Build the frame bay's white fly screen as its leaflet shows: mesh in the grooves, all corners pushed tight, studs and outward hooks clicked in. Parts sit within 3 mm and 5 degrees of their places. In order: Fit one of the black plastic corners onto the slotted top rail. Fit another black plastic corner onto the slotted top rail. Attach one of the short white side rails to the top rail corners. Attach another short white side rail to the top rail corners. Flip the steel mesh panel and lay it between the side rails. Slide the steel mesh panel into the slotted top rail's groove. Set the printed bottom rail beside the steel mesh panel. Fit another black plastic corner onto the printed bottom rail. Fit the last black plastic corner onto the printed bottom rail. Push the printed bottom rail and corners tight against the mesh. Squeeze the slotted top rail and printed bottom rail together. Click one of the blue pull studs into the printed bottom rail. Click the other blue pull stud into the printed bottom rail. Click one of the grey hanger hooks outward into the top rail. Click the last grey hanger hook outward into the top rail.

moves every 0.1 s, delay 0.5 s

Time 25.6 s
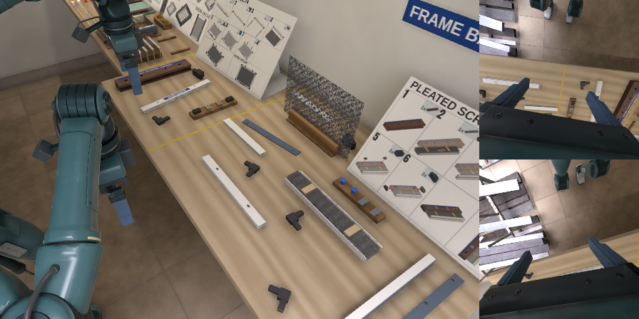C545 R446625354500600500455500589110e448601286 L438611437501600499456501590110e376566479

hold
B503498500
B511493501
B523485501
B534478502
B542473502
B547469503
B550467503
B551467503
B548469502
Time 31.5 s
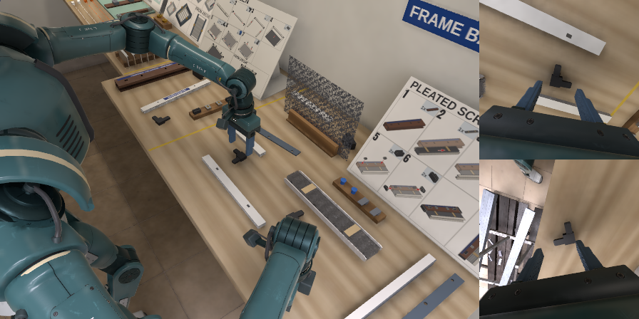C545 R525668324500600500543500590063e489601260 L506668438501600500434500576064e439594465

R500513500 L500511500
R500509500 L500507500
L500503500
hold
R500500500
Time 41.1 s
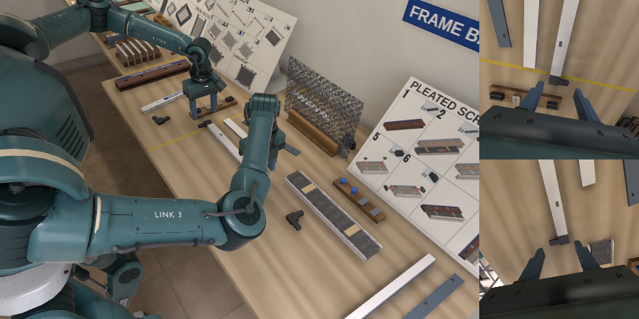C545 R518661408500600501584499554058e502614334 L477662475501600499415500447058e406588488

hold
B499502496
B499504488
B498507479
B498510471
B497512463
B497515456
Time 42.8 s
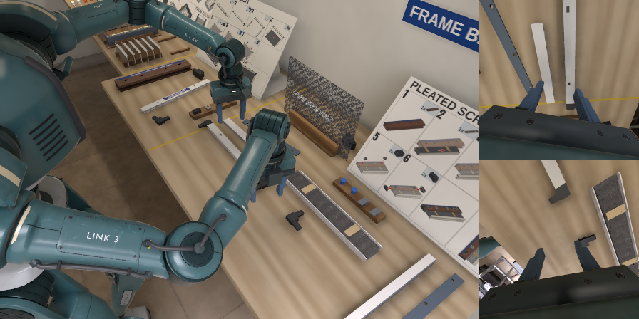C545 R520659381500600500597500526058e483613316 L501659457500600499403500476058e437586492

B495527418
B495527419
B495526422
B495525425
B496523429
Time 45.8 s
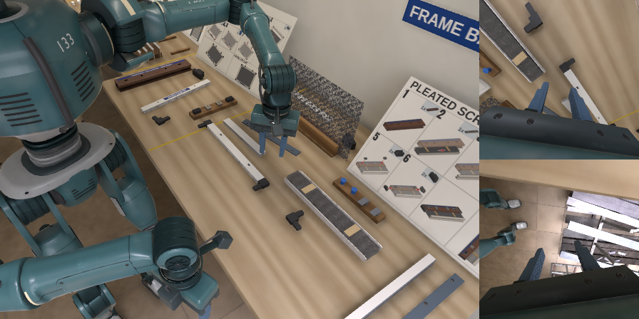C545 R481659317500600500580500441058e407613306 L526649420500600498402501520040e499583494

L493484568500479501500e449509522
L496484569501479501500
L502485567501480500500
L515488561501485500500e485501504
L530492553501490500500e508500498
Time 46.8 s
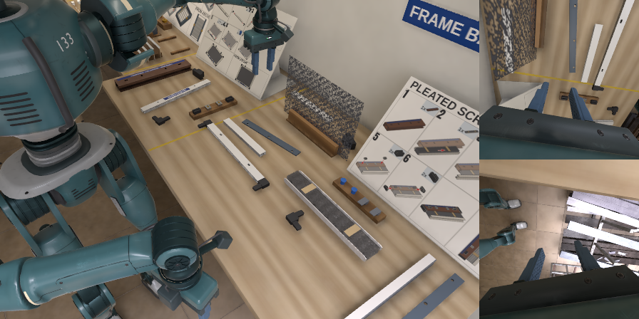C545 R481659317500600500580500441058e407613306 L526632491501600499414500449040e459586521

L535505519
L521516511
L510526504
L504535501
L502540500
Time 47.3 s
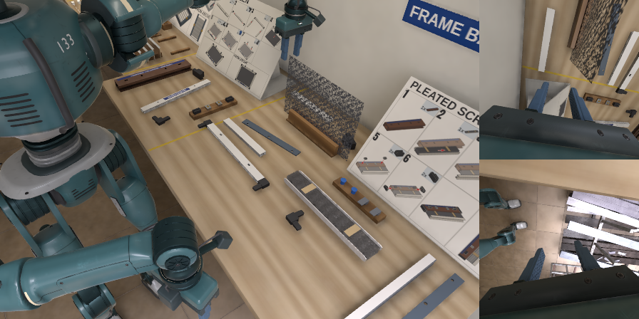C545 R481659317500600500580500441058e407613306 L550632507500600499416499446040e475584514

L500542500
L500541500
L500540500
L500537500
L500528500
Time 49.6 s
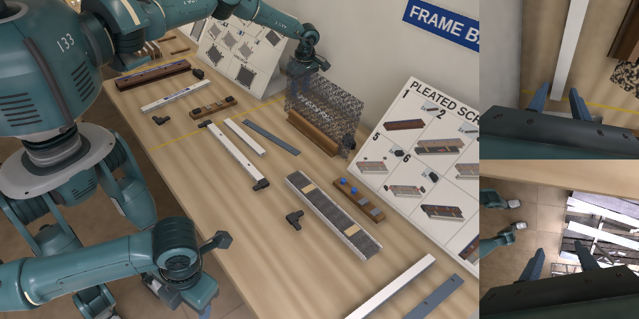C545 R481659317500600500580500441058e407613306 L561673514501600499415500447040e494586499

hold
L500499500500500500460
hold
L500500500
hold
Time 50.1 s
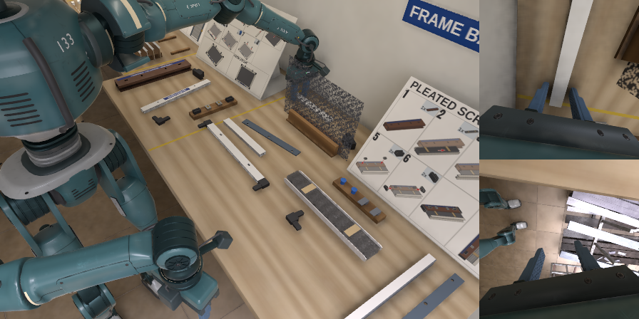C545 R481659317500600500580500441058e407613306 L561677514501600500415500447040e496588497

hold
hold
hold
hold
L500492500
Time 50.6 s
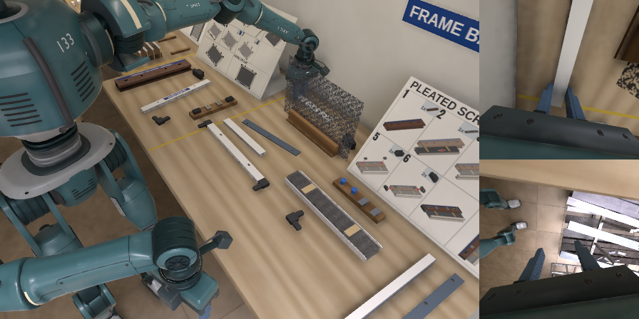C545 R481659317500600500580500441058e407613306 L561677513501600499415500447024e496588497

L499482500
L499466499
L499453498
L499445499
L499442499e485498511
L499441499e490500507
L499442498e495500504
L499442498e501499500
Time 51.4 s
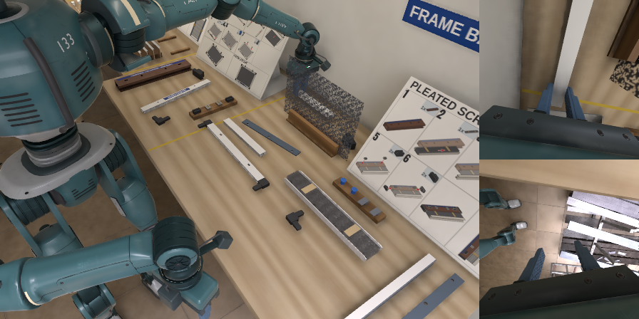C545 R481659317500600500580500441058e407613306 L561666513501600500415501447024e490584504

L499443498500499501500
L497448497
L494457493
L483473482
L472487470
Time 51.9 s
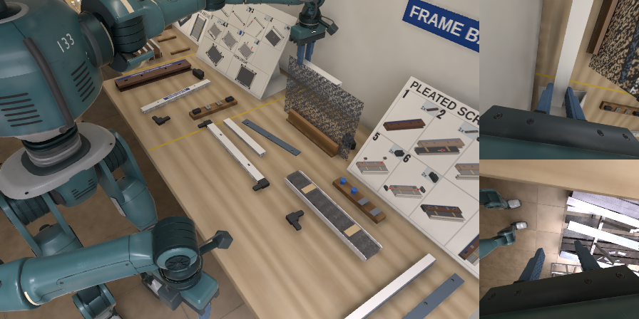C545 R481659317500600500580500441058e407613306 L560635513501600500415501447024e485583508

L460496460
L452499453e463497521
Re500498499 L449500450e461486518
L448500450e464477514
L450501451e470473509
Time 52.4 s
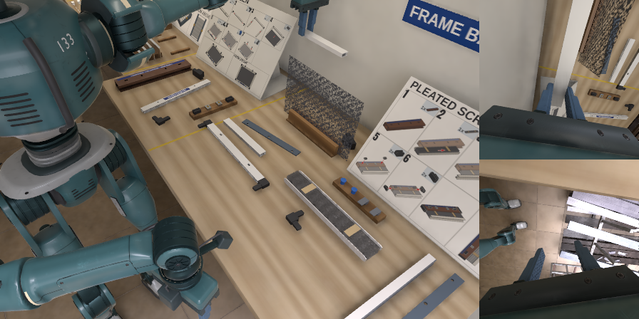C545 R481659317500600500580500441058e407613306 L555613508501600500416501446024e481583511

L454500454e477475505
L465500465e486487503
L477501478e492495502
L489501489
hold
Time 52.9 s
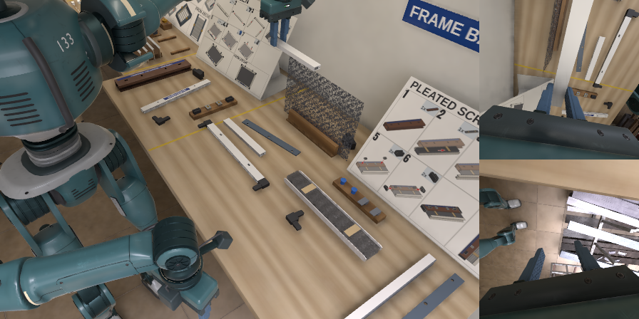C545 R481659317500600500580500441058e407612305 L528612484501600501415502447024e463575519

L499500498499500500500
L500500499
hold
B500500504
B501499510
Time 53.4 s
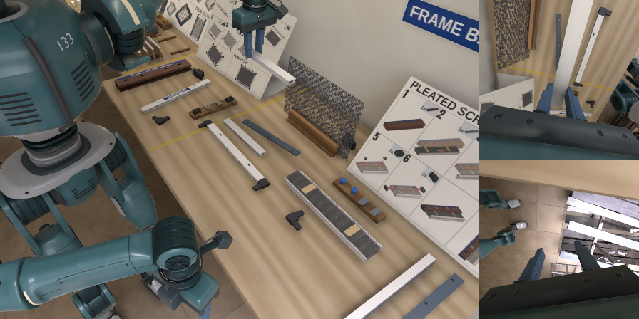C545 R481659317500600500580500441058e407612305 L515613472500600500415500447024e459572520

B502498517
B503497524
L500500500 B503497531
B503497538
B504496544
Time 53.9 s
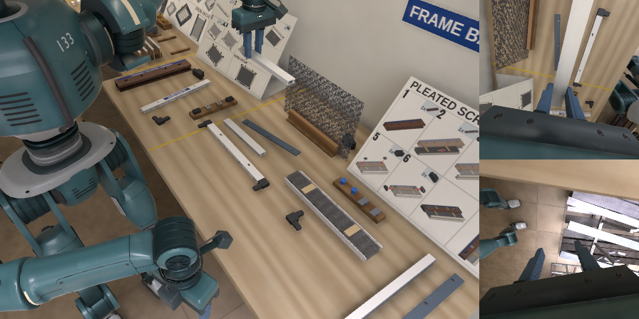C545 R481659318500600500581500441058e408612305 L514613472500600499416500446024e457572521

B505495550
B506494555
B506494561
B507494566
B507494570
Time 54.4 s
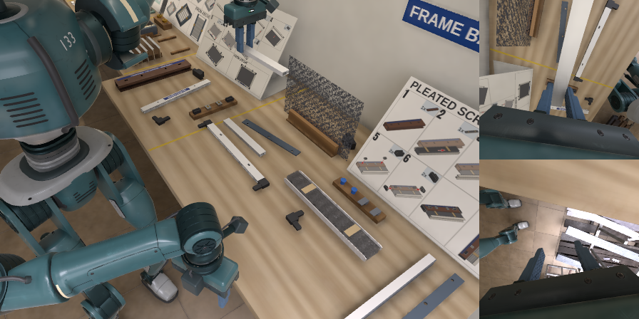C545 R492659327500600500587500450058e421612306 L507613484500600499422500437024e444572526

B507493573
B508493577
B508492580
B509492582
B509492583
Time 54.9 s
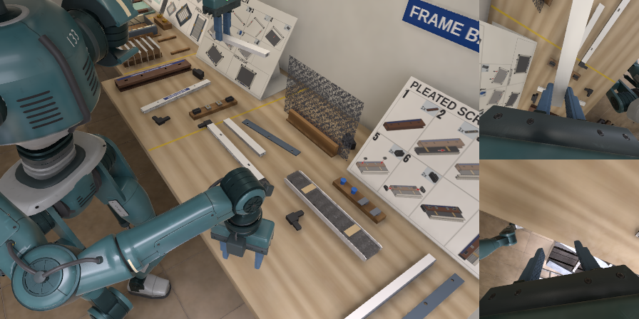C545 R509659347500600500596500471058e446612312 L489613503501600500438500421024e416572531

B509492585
B508492585
B508493585
B509493584
B509492582
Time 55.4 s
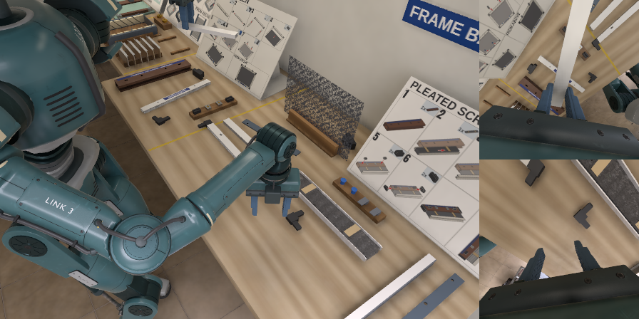C545 R524659378500600500600500500058e474612327 L458613522501600500464500407024e381572527

B508492580
B508493578
B508493575
B507493571
B506494566
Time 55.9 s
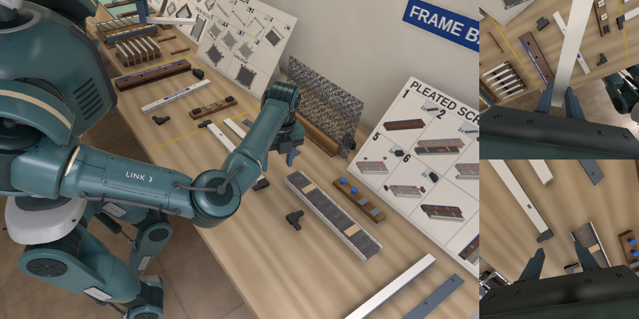C545 R528659416500600500595500532058e498612351 L421613532501600500495500400024e347572512

B506494562
B506495557
B505495551
B504496545
B504496539
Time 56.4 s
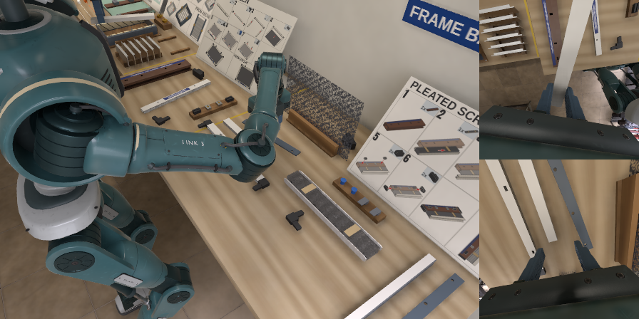C545 R524659446500600500584500555058e509612372 L391613531501600500521500402024e326572495

B504497533
B503497526
B501498518
B501499511
hold
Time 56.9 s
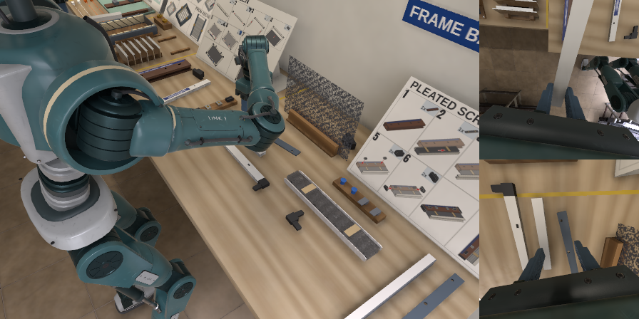C545 R513659470500600500569500572058e516612397 L365613524501600500542500409024e309572473

hold
hold
hold
hold
hold
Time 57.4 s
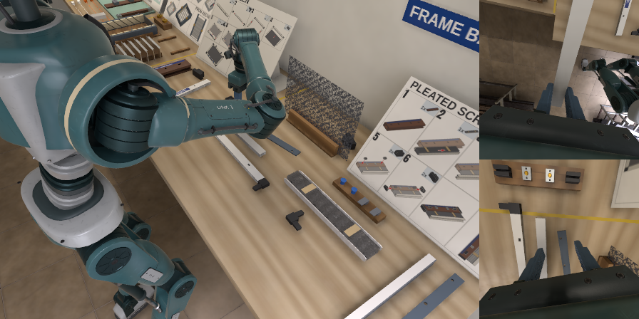C545 R509659478500600500564500577058e517612403 L357613520501600500549500413024e305572467

R501500498500506500482 L506502497500505500500
R502500496500514500500 L514506493500511500500
R503500492500525500500 L526511488500521500500
R504500489500535500500 L536515483500530499500
R505500487501541500500 L545518479500536499500
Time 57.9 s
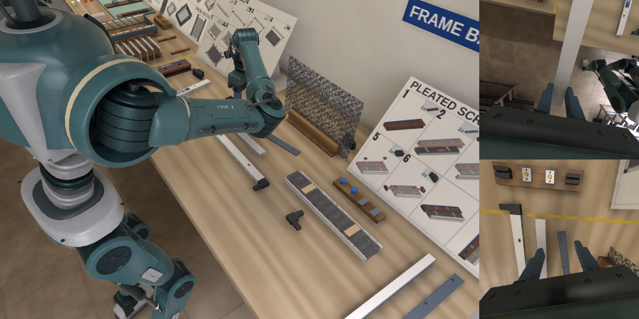C545 R509659478500600500564500577058e517612403 L357613520501600500548500413024e305572467

R505500486501544500500 L548520477500539499500
R505501486500545500500e499514488 L549521477500540500500
R505501486500545500500e502509488 L549521477500540499500
R505500486500544500500e506502487 L549521477499540499500
R505500486501544501500e510497486 L549520476499540499500
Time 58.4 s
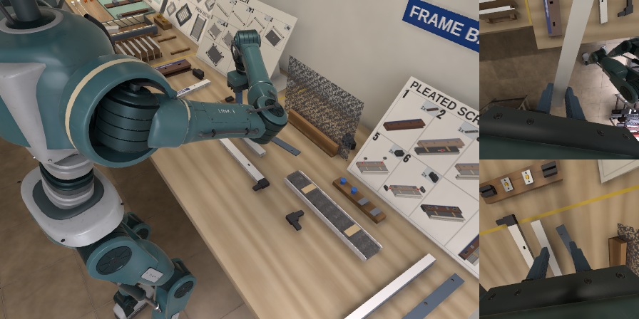C545 R511659473500600501593500536040e518615399 L372619513501600501507501400024e308573474

R505500486501545501500e508499486 L550520476500540499500
R506500486500545500500e508497487 L549521477500540499500
R505500486500545500500e506500487 L549520477500540499500
R505500486500545501500e506500487 L549520477500540500500
R505501486500545501500e506499487 L549520477500540500500e565524526
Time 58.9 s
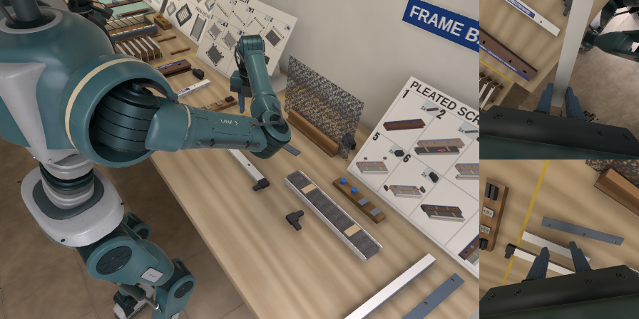C545 R513659465500600501590500455040e520618391 L398630499501600500437500423024e323580497

R506500486500545500500e505500487 L550521477500540499500e565521518
R505500486500545500500e506499486 L549520477500540499500
R505500486500545501500e504501486 L549520476500540499500
R505500486500545501500e504500486 L549520476500540499500
R505501486500544501500e505498486 L548521477500540500500
